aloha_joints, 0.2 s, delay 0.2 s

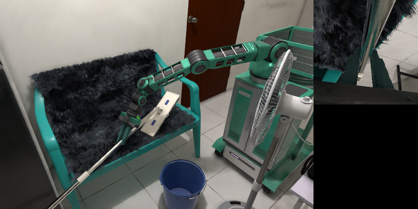R joints 22 90 -23 37 -39 11 -7, 1124 -367 496, 57 12 -81, -24 97 -2, 21. Camera 1495 494 1331, -50 -68 -53, -81 59 0
[0.390, 1.567, -0.398, 0.644, -0.683, 0.200, -0.121, 0.17]

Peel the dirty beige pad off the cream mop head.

[0.390, 1.584, -0.396, 0.628, -0.668, 0.206, -0.117, 0.00]
